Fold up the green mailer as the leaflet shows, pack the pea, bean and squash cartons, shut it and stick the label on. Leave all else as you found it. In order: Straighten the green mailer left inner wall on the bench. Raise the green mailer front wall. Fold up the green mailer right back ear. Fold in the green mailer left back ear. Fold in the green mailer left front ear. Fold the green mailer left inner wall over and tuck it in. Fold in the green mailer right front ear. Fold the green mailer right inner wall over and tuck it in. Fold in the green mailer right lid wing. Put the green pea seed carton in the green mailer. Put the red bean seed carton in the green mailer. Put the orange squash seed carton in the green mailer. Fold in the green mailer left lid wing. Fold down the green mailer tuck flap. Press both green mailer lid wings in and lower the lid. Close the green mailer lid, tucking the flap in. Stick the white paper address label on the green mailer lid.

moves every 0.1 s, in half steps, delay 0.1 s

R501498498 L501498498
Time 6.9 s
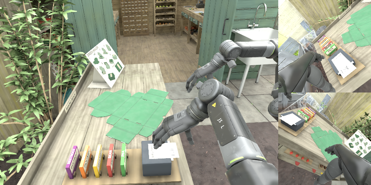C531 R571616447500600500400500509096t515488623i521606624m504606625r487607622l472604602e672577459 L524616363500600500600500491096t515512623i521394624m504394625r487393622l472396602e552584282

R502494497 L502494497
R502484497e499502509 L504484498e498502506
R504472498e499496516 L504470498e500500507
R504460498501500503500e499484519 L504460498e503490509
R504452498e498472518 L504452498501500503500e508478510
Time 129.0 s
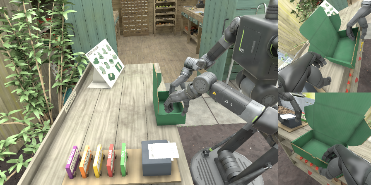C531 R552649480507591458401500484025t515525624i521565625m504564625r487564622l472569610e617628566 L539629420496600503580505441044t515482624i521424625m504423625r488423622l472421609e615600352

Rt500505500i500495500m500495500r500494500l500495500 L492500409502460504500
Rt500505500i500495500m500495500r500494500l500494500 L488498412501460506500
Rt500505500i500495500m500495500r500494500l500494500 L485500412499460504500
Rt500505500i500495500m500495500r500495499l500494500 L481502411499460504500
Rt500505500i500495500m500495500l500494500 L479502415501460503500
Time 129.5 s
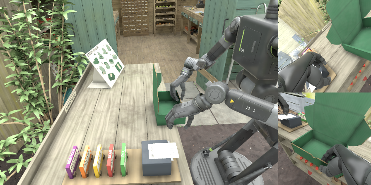C531 R552649479507591458401500484009t515532625i521557625m504557625r487554622l472560610e617628566 L536629397491600503596509472044t515482624i521424625m504423625r488423622l472421609e627592343

Rt500505500i500495500m500495500r500498500l500495500 L476502415501460503500
Rt500505500m500497500 L474502419499460504500
Rt500502499i500498499m500500499r500498500l500497499 L471504419498460503500
Rt501516494i499491496m500497498r500496500l500495499 L470506421498460503500
Rt503530486i498483492m501492496 L467506421498460503500
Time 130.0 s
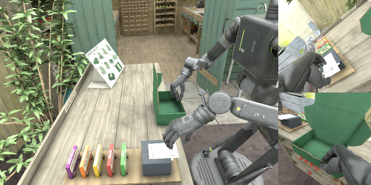C531 R552649479507591458401500484000t515537625i521553626m504552625r487550622l472553609e617628566 L529630375488599500599512507044t515482624i521424625m504423625r488423622l472421609e630590342

Rt505538479i498478489m501490495 L468506427498462503500
Rr502493497 L480502455498476503500
Rt503538479m500491495r502493496
Ri496478489m500490495r502492496 L500498500
Rr501493496 L501498503500500500500
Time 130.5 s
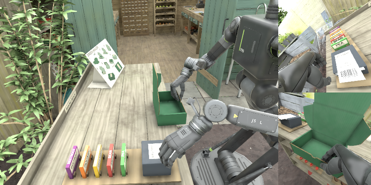C531 R552649479507591459401500484000t516539624i522552625m504550625r487548622l472549609e617628566 L523632360486599496594514531044t515482624i521424625m504423625r488423622l472421609e628593344

hold
hold
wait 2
R504498501 L502496504
R506498502 L504494505
hold
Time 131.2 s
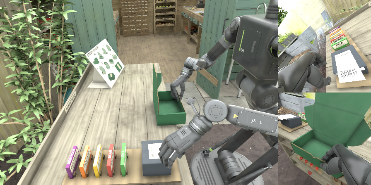C531 R552649479507591458401500484000t516539624i522552626m503550625r487548622l472549609e618628566 L523632360486599496594514531044t515482624i521424625m504423625r488423622l472421609e628593344

hold
L501498503
hold
Rt503537479i497477488 B501502497
B505509486
B511520469
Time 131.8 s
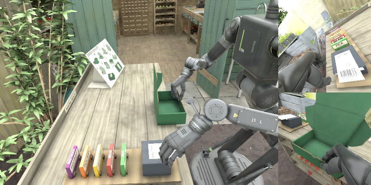C531 R553649480506591458401500484000t516539624i522552626m503550625r487547622l472549609e618628566 L523631361486599496594514531044t515482624i521424625m504423625r488423622l472421609e627593344

B518531452
B523538441
B525540438
B523538441
B519532450
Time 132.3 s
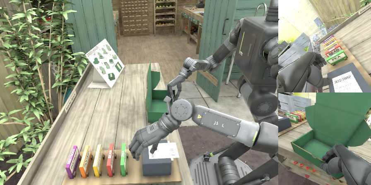C531 R545649480499591458400500502000t516539624i521552626m503550625r487548622l472549609e624628554 L495632368486599499598514513044t515482624i521424625m504423625r488423622l472421609e594593334

B513523463
B506510482
hold
hold
hold
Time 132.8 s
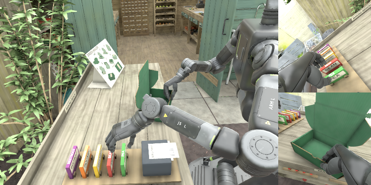C531 R540649482494591458401500513000t516539624i521552626m503550625r487548622l472549609e629628546 L477632377486599500599514502044t515482624i521424625m504423625r488423622l472421609e572593331

hold
Rt503536480m502490494r502493497
hold
hold
hold
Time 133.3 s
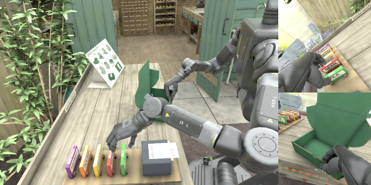C531 R540649482494591458401500513000t515539624i521552626m502549624r487546622l472549609e628628546 L478632377486599500599514502044t515482624i521424625m504423625r488423622l472421609e573593331

R503498502 L500526510500502500500t500499500r500501500l500501500
R502498501 L497556515500504500500t500495500i500504500m500504500r500505500l500505500
L498574513l500505500
L498566506t500496500i500504500m500504500r500505500l500505500
L501540503t500496500i500504500m500504500r500505500l500505500
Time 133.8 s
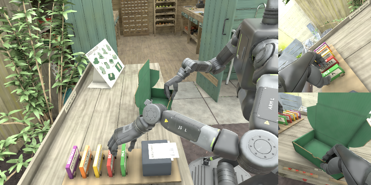C531 R540649482494591458401500513000t516539624i521552626m502549624r487546622l472549609e628628546 L477641379486599500599514500037t515479624i521427625m504426625r488427622l472425609e573598333

L502514501t500496500m500504500r500505500l500505500
Lt500496500i500504500m500504500r500505500l500505500
Lt500496500i500503500m500504500r500505500l500505500
Lt500496500i500503500m500504500r500505500l500505500
Lt500496500i500503500m500504500r500505500l500505500
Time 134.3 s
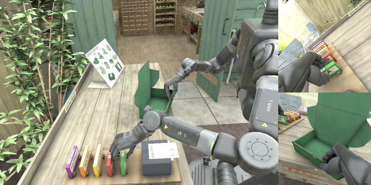C531 R540649482494591458401500513000t516539624i521552626m502549624r487546622l472549609e628628546 L477646379486599500599514500026t515473624i521432625m504432625r488434622l472433609e574600334

Lt500496500i500503500m500504500r500505500l501505500
Rt502536480i498476488m503490494 Lt500496500i500503500m500504500r500505500l501505500
Lt500496500i500503500m500504500r500505500l500505500
Lt500495500i500503500m500504500r500505500l500505500
Lt500500499i500504501m500504501r500500499l500505500
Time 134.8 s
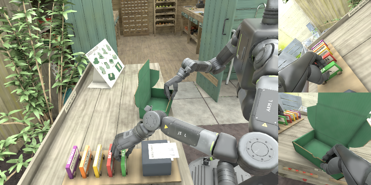C531 R540649482494591458401500513000t515539624i521552626m502549624r487546622l472549609e628628546 L477646379486599500599514500015t515468625i521437625m504439625r488441622l473441609e574600334

Lt500500499m500504500r500499499l501500500
Li500505500m500505500l500499500
Lt500499500i500507500m500506500
Li500507499m500500499
Lt500498500i500502499m500502499l500501500
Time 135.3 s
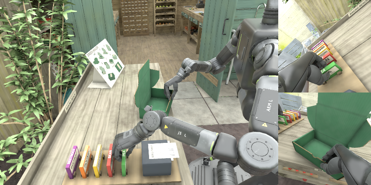C531 R540649482494591458401500513000t515539624i521552626m502549624r487546622l472549609e628628546 L477646379486599500599514500012t515470624i521443626m504444626r488441621l472442610e574600334

Lt501492498i500502499m500502499
Lt501487497i500503498m500504499
Lt501486496i500506498r500501500l500502499
Lm500505498
R498498503t501536480i498476487m503489494 L502486501i499507498m500506498
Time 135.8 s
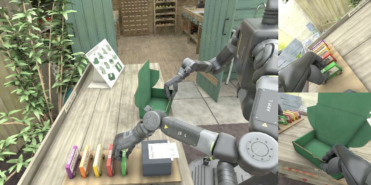C531 R540649482494591458401500513000t515539624i521552626m502549624r487546622l472549609e628628546 L477646378486599500599514500010t515468624i521444626m504444626r488442621l472443609e574600334

R492498509500498500500 L501460503
R486498513m502490495 L499428512m501506497r500501500l501500500
R485500514500498500500m500493496 L498406530
R484498513500498500500 L506408555498504499500
R483498515500498500500 L518430576499510497500
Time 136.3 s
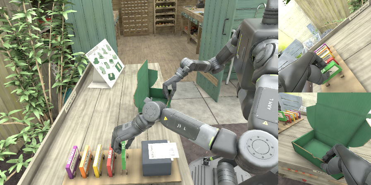C531 R538649483495591458401500512000t515539624i521551626m505549625r487546622l472549609e626627546 L477635381486599500599514500009t516468624i520444626m504445626r488443621l473444609e571597333

R486502513500498500500 L531456582499520497500
R494506505 L535472575499530494500
R499508502 L536480561498538492500
R502512501 L532484552498542492500
R502516501 L529488546498540492500
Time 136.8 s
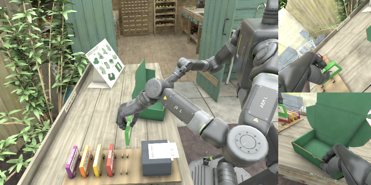C531 R535649485495591458401499510000t515539624i521551626m505549624r487546622l472549609e625626547 L484623399490599502598510481009t516468624i520444626m504445626r488443621l473444609e565597338

L525490544497540493500
L524492543497540493500
L524494543497540493500
L524494543496540492500
L522494542496540492500
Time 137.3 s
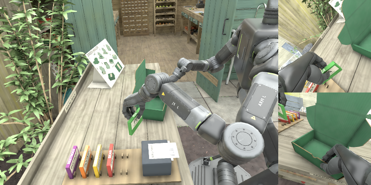C531 R535649485494590458401499510000t516539624i521551625m505549624r487546621l472549609e625626547 L491621410497600502585504448009t516468624i520444626m504445626r488443621l473444609e562595339

L522494542494540491500
L523496545493540493500
L523496545492540494500t499488496r500501500
L523496548492540494500
L521496546492538494500
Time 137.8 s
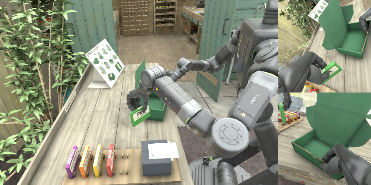C531 R535649485494590458401499510000t516539624i521551625m505549624r487546621l472549609e625626547 L497621420502600496562495422009t516468624i520444626m504445626r488443621l473444609e556596345

L522496549492540494500
Rm500494497r502494496 L522498552492540494500
L523498555491538496500
L524498558491538496500
L524498560489538498500
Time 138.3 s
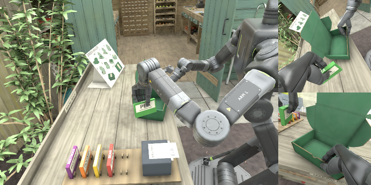C531 R535649485494590458401499510000t516539624i521551625m505549624r487546621l472549609e625626547 L503620432504599487531486406009t515468624i520444626m504445626r488444621l473444609e548596356

L522500566487538498500
L522502574487538498500
L522504578484538499500
L521510585483536500500
L520518587482534502500
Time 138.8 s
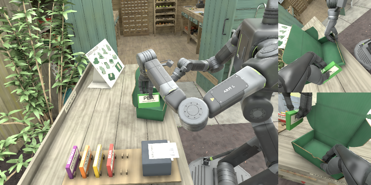C531 R535649485494590457401499510000t516539624i521551625m505549624r487546621l472549609e625626547 L509621448500597475499475403009t515468624i520444626m504445626r488444621l473444609e540595374

L519530581481534504500
L515548566479528505500
L508576545482520505500
L505592525488512504500
L502594511491506503500
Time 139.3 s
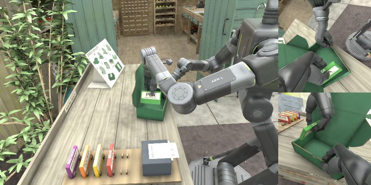C531 R535649485494590457401499510000t516539624i521551625m505549624r487546621l472549609e625626547 L513631466489591460476459412009t515468624i520444626m504445626r488444621l473444609e537594395

R503514499 L502578508493502503500
L501560506496500502500
L501540503
L500520500499500502500
hold
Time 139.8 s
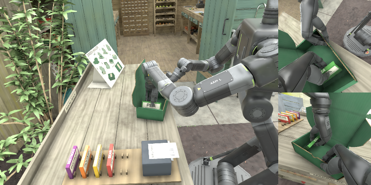C531 R535649485494590457401499510000t516539624i521551625m505549624r487546621l472549609e625626547 L513649468486588455474453416009t515468624i520444626m504445626r488444621l473444609e540601399

hold
hold
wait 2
L499498497
hold
hold
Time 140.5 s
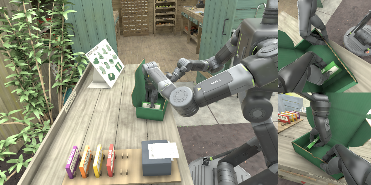C531 R534649486494590457401499511000t516539624i521551626m505549624r487546621l472549609e625626547 L513650468486588455474453416009t515468624i520444626m504445626r488444621l473444609e540601399

hold
L501496498500498500500t500491498i500505498
Lt500496499i500502499m500502499
L500496500500498500500t500501500i500499500m500499500r500499500
L501498503503498499500r500498500l500498500e497494498
L502500504t500501500i500498500m500498500r500497500l500497500
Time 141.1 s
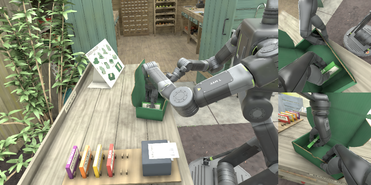C531 R534649486494590457401499511000t516539624i521551626m505549624r487546621l472549609e625626547 L513649468487588455475453415012t515470624i521443626m504443626r488443621l473444609e540601399

L504502505t500502500i500497500m500498500r500497500l500497500
L503506507503500499500t500505500i500494500m500494500r500494500l500494500
L503510509t500510500i500488500m500487500r500490500l499488500
L503512509503500499500t500513500i500484500m500484500r500487500l498483500
L505514511t500509500m500487500r500489500l499486500
